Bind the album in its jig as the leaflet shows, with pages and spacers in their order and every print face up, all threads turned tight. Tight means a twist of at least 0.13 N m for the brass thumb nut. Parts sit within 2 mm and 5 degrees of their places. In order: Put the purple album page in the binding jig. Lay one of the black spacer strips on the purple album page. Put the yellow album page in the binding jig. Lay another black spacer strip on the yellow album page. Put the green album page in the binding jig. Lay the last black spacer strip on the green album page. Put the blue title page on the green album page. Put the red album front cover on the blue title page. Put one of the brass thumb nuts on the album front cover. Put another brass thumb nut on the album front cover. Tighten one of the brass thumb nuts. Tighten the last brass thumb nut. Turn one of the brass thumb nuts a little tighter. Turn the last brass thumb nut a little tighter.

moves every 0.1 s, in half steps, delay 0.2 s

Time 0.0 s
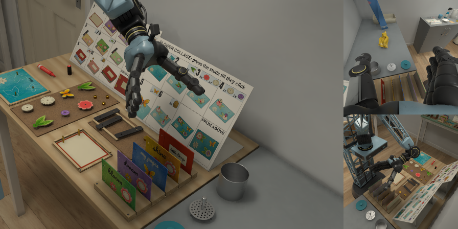C536 R507628447546542422413501450152t500408676i530590678m500590678r470590678e432525423

hold
B496500500
B486500500
B472500500
B458500500
B447500501
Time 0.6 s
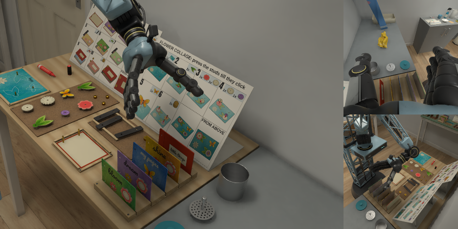C536 R505628445545542422413501450152t500408676i530590678m500590678r470590678e430525421

B439500501
B435500501
B434500500
B438500501
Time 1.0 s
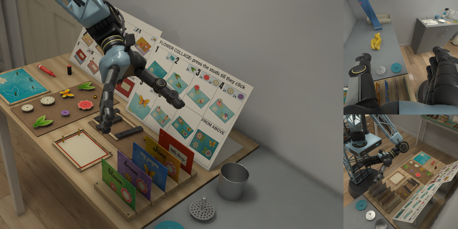C536 R489628425546542422413501450152t500408676i530590678m500590678r470590678e414525400

B445500501
B456500501
B469500500
B483500500
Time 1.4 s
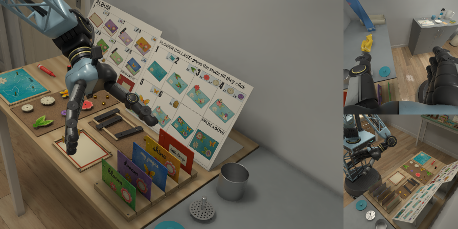C536 R475628407546542422414501450152t500408676i530590678m500590678r470590678e400525383

hold
hold
hold
hold
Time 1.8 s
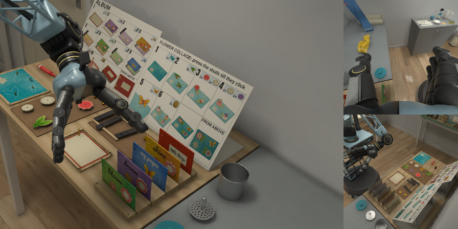C536 R473628404546542422414501450152t500408676i530590678m500590678r470590678e397525379

hold
hold
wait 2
Re504496501
Re508492503
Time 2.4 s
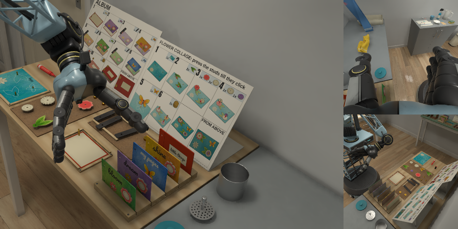C536 R473628404546542422414501450152t500408676i530590678m500590678r470590678e397525379

R500502500e511490506
Re513488506
Re515486507
Re516484508
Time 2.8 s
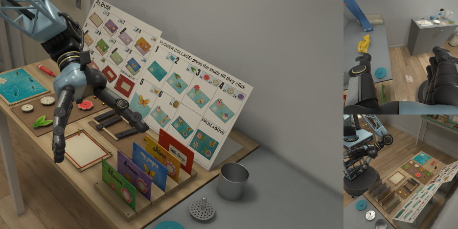C536 R473628404546542422414501450152t500408676i530590678m500590678r470590678e399524380

Re518482508
Re522480509
Re523478512
Re525478513
